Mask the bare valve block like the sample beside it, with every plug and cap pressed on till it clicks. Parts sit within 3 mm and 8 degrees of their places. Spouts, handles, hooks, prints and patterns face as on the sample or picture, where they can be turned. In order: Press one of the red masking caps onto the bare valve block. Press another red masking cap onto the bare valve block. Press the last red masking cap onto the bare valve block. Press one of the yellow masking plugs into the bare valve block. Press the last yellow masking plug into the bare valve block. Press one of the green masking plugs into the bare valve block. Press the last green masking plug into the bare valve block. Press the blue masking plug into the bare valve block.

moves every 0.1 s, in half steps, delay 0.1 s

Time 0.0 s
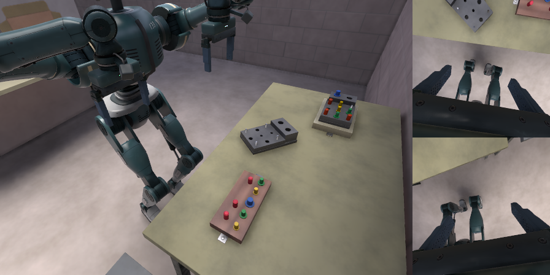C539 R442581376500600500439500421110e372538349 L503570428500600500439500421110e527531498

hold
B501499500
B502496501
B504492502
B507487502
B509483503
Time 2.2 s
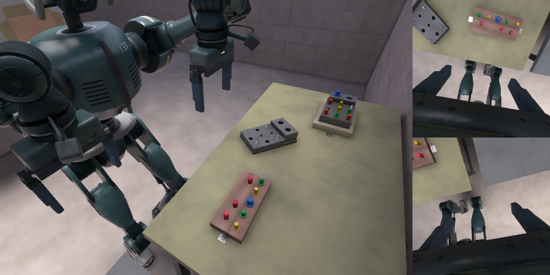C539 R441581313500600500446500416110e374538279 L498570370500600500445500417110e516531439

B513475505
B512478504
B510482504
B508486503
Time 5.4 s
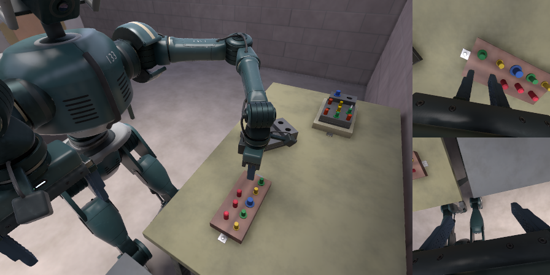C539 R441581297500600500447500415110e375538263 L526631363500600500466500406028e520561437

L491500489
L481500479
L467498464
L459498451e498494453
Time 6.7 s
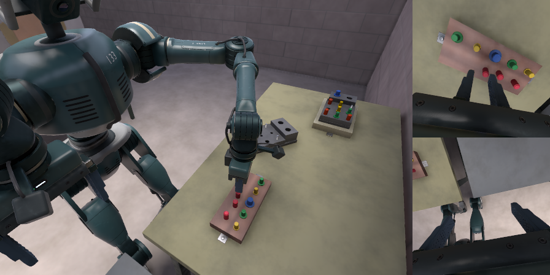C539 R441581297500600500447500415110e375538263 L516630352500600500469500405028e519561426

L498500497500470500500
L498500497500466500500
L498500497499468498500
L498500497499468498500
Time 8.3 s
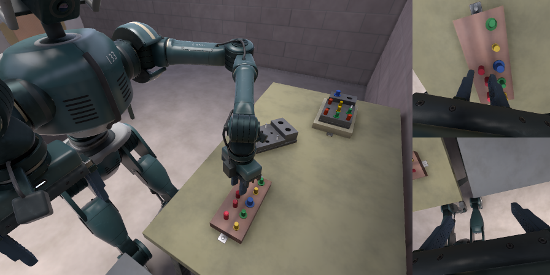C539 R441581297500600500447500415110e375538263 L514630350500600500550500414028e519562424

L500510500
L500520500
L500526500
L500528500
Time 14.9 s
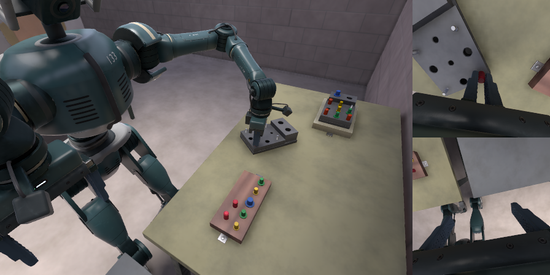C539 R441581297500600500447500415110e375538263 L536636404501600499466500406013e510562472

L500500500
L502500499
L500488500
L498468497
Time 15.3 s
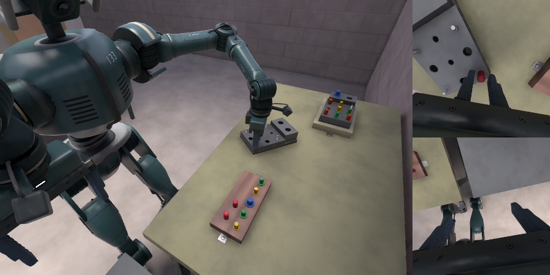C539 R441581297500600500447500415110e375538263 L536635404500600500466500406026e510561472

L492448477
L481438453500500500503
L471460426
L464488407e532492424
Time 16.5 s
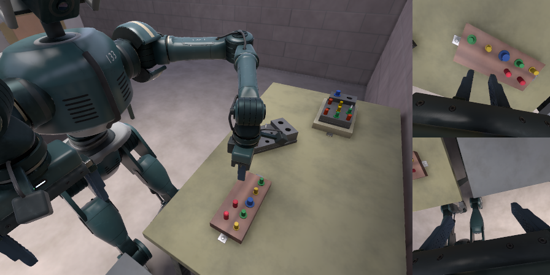C539 R441581297500600500447500415110e375537263 L516625353500600501466501406029e519560424

L479524445
L491528475
L498520494
hold
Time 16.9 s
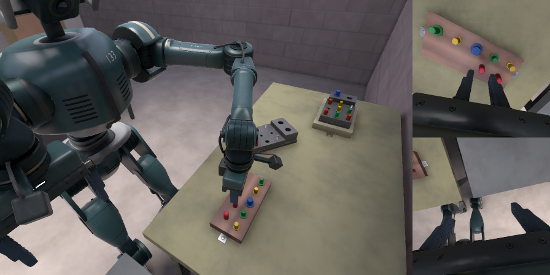C539 R441581297500600500447500415110e375537263 L511630342500600501466500406029e518563416

hold
hold
hold
L500508500
L498518501
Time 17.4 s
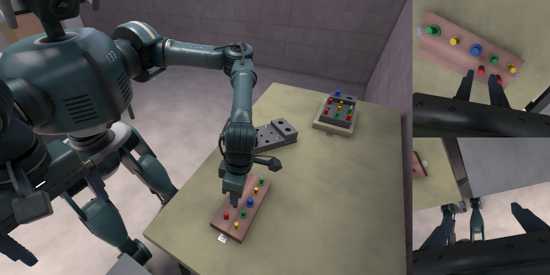C539 R441581297500600500447500415110e375537263 L511631342500600500466500406029e518563416

L498528501
L500530500
L500524500
L500516500
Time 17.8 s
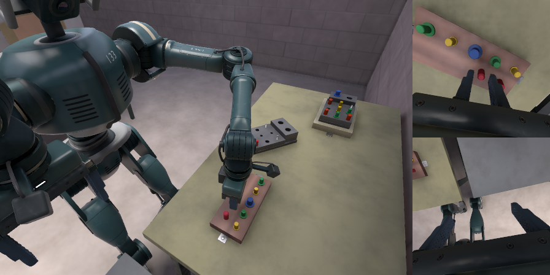C539 R441581297500600500447500415110e375537263 L511637342500600500466500406029e517566415

hold
hold
L500500500499500498471
hold
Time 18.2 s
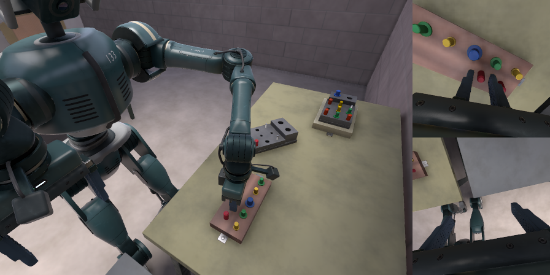C539 R441581297500600500447500415110e375537263 L511638342500600500466500406027e517566415

L501500502500500500500
hold
hold
hold
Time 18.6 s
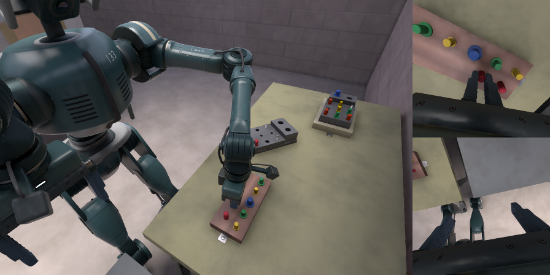C539 R441581297500600500447500415110e375537263 L511638342500600500466500406013e517566415

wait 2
L500486500
L500468500
L503440508
L509420521
Re501500502 L523438550e510460553
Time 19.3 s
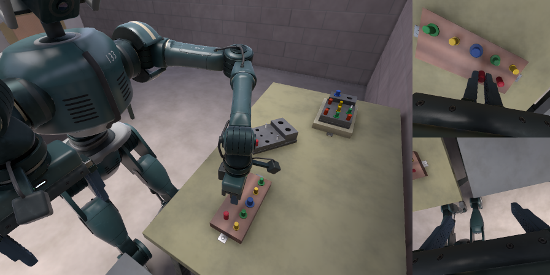C539 R441581297500600500447500415110e375537263 L512628344500600500466500406013e518560419

L535470580
L541490593
L542498594
L543500596
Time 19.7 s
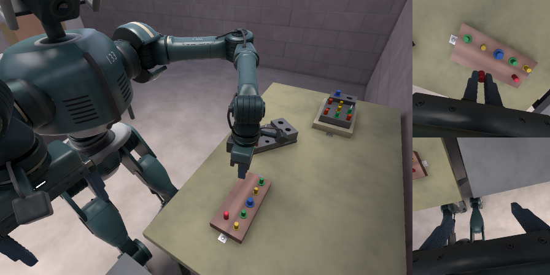C539 R441581297500600500447500415110e375537263 L519622361500600499466499406013e520557438

L543500596
L542500594
L542500594
L541500597
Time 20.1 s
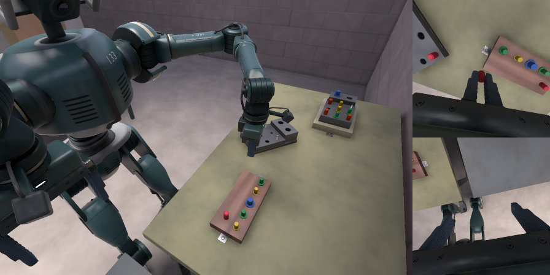C539 R441581297500600500447500415110e375537263 L529622382500600499466499406013e516558458

L541500597e472496571
L541500597
L542500594
L542502594
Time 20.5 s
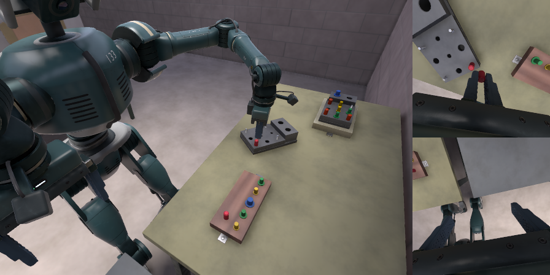C539 R441581297500600500447500415110e375537263 L538622403500600499466499406013e509558474

L542500594503500501500
L539502594
L538506588
L527514561
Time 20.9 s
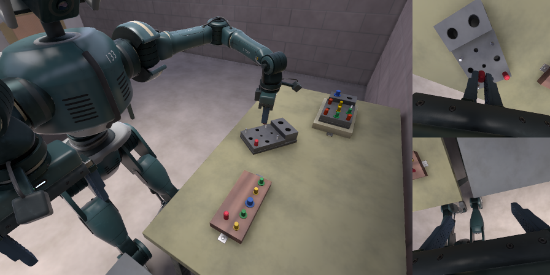C539 R441581297500600500447500415110e375537263 L547622424500600500466500406013e502559485

L513520532
L505514511
hold
hold
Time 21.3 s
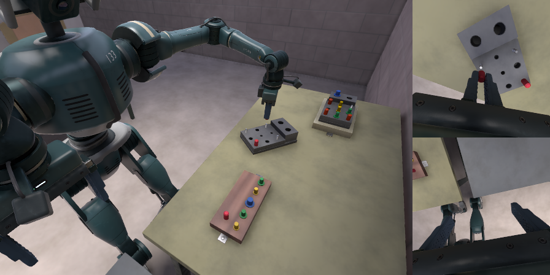C539 R441581297500600500447500415110e375537263 L550625430500600500466500406013e501559486

L500508500
L503514501
L503520501
L500520500
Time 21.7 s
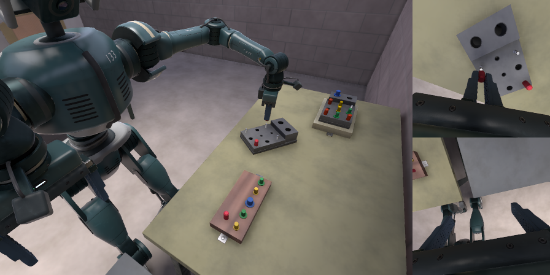C539 R441581297500600500447500415110e375537263 L551628431500600500466500406013e501560485

L500518500
L500518500
L500518500
L500518500
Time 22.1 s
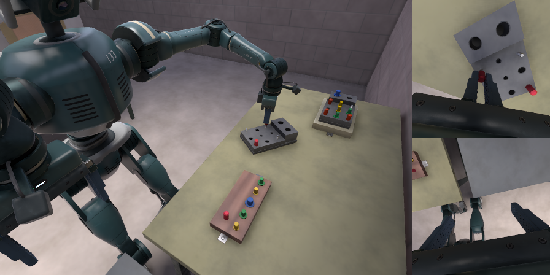C539 R441581297500600500447500415110e375537263 L551632431500600500466500406013e501561485

L500518500
L500518500
L501520502
L499522503
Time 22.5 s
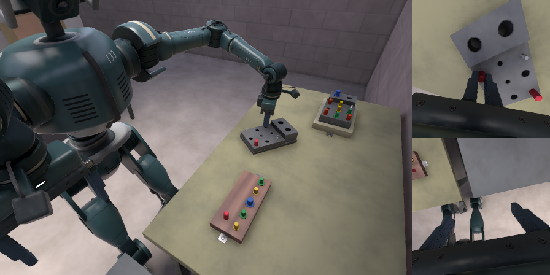C539 R441581297500600500447500415110e375537263 L551636431500600500466500406013e502562484

L499526503
L499536503
L498538504
hold
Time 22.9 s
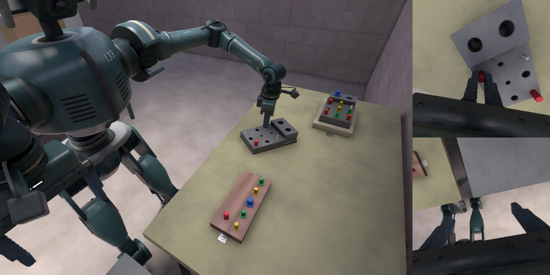C539 R440581297500600500447500415110e375537263 L551636431501600499466500406013e502562484

hold
hold
L499524503
L498512501
L500504500
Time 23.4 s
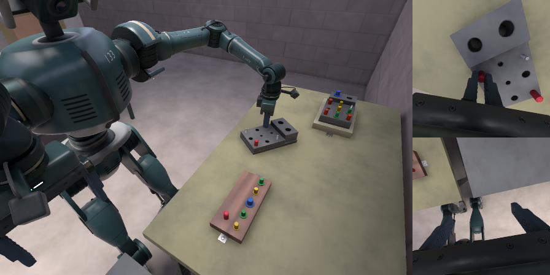C539 R441582297500600500447500415110e375537263 L551636431501600500466500406013e502562485

L500496500
L500494500
hold
hold
L502496499500500500514
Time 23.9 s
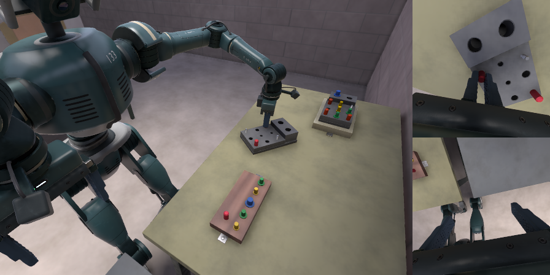C539 R441581297500600500447500415110e375537263 L551636431500600500466500406013e502562485

hold
L500500500
L498502501
L498490501
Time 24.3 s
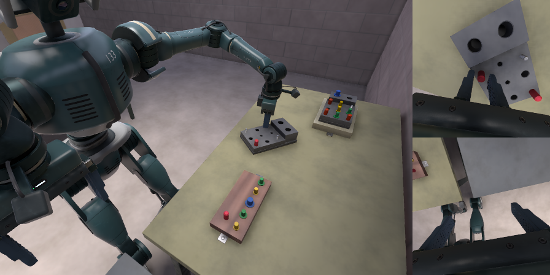C539 R441581297500600500447500415110e375537263 L551635431500600500466500406027e502562485

L498472497
L491450479
Re498500501 L480438458e508482490
L469458434e518484476
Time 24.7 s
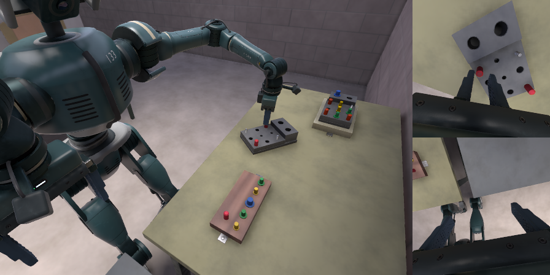C539 R441581297500600500447500415110e375537263 L549627428500600500466500406027e502559484

L462484415e528490463
L458500408
L456502407
L456504407
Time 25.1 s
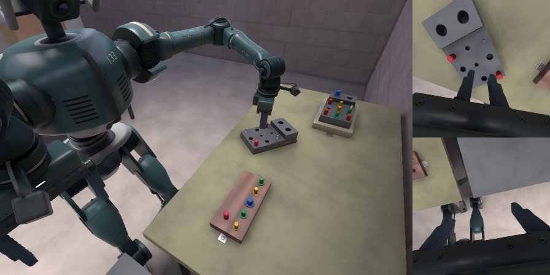C539 R441581297500600500447500415110e375537264 L541623409500600500466500406027e509558474

L456504407
L456502407
L456502407
L458502408e525498424
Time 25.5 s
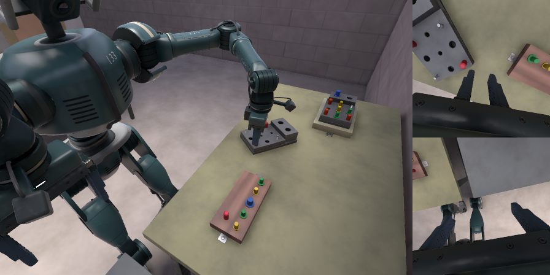C539 R441581297500600500447500415110e375537264 L532624391500600501466501406027e515558463

Re502506499 L458502408e523494418
L456502407
L456502407
L458502408
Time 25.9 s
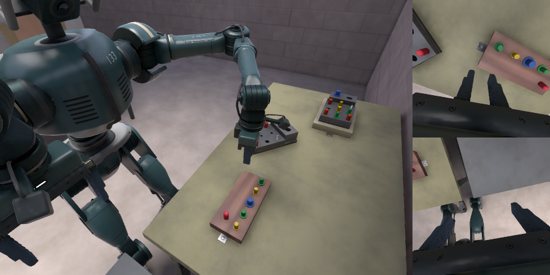C539 R441581297500600500447500415110e375538263 L521624368500600501466501406027e520558439

L456504409
L455502408
L456502407
L459510410
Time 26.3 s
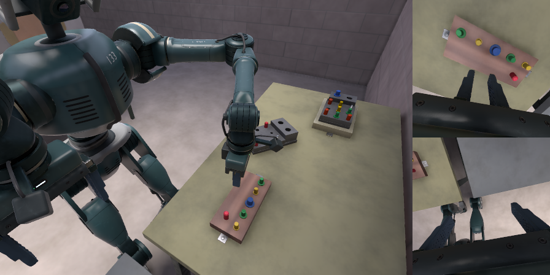C539 R441581297500600500447500415110e375538263 L511625348500600501466501406027e518560419

L461518421497500499500
L474526448
L490526478e491510475
L498518494e497500492
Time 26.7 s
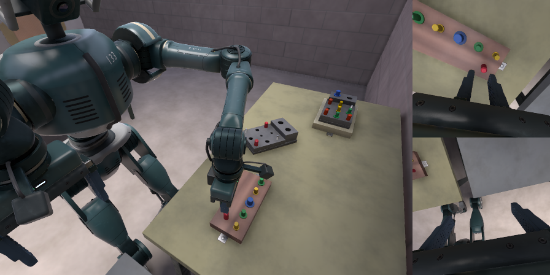C539 R441581297500600500447500415110e375537263 L504629334500600500466500406027e515563407

Le500500500
hold
L501498502
hold
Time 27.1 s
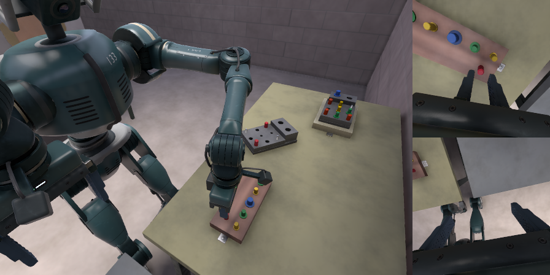C539 R441581297500600500447500415110e375538263 L504631333500600500466500406027e515563406

hold
L500510500
L500520500
L500526500
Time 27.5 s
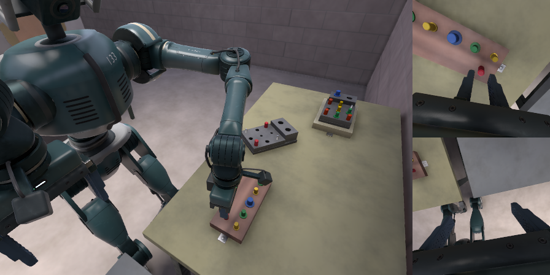C539 R441581297500600500447500415110e375538263 L504633333500600500466500406027e515564406

L500528500
L500524500
L501516502
L501508502
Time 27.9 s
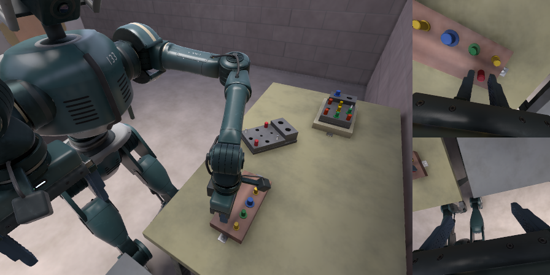C539 R441581297500600500447500415110e375538263 L504638333500600500466500406027e514566406

hold
hold
L502500499500500500473
hold
hold
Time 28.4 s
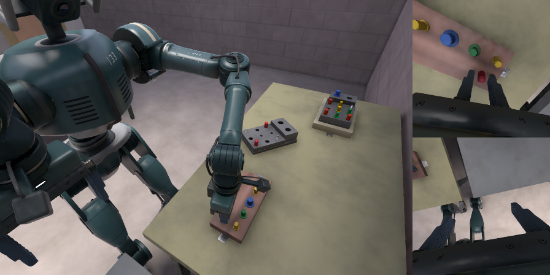C539 R441581297500600500447500415110e375538263 L504638333500600500466500406020e514567406

hold
hold
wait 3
L500486500
L498468501
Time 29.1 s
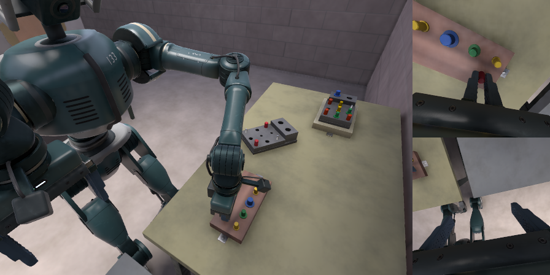C539 R441581297500600500447500415110e375538263 L504638333500600500466500406013e514567406

L503440508
L506422520
L514438551
L520470580
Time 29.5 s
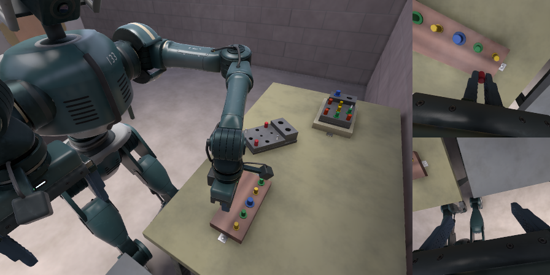C539 R441581297500600500447500415110e375538263 L505624337500600499466499406013e517559413

L527488594
L528496599
L527502597
L528502599e499492598
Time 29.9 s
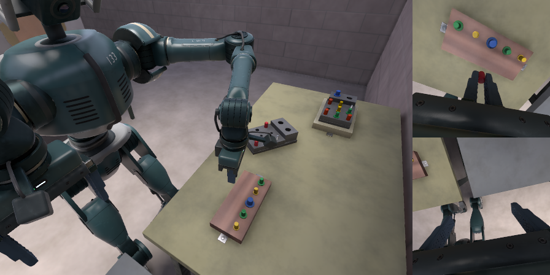C539 R441581297500600500447500415110e375538263 L511622357500600499466499406013e520558435

L528500599
L527500597
L528502599
L527500597
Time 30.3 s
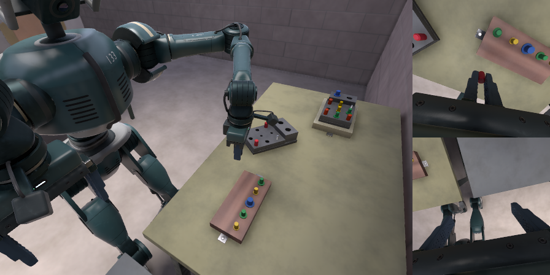C539 R441581297500600500447500415110e375538263 L517622379500600499466499406013e517557457

L527500597503500501500
L528500599
L526500600
L525500598
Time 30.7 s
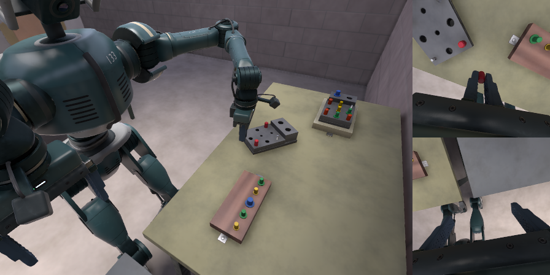C539 R441581297500600500447500415110e375538263 L523622401500600500466500406013e508558477

L526504595
L525508591
L518514562
L511518531
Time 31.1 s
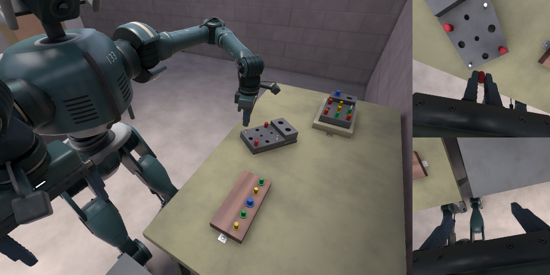C539 R441581297500600500447500415110e375538263 L529623421500600500466500406013e497560489

L503512512
L499504503
hold
hold
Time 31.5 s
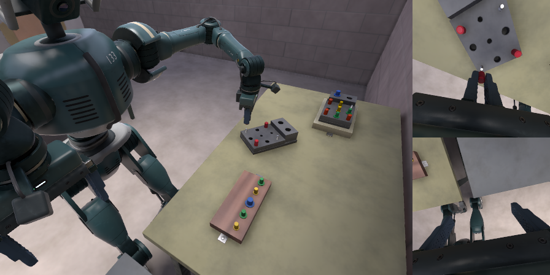C539 R441581297500600500447500415110e375538263 L530625423500600500466500406013e497560490

L499508498
L500516500
L500520500
L500520500
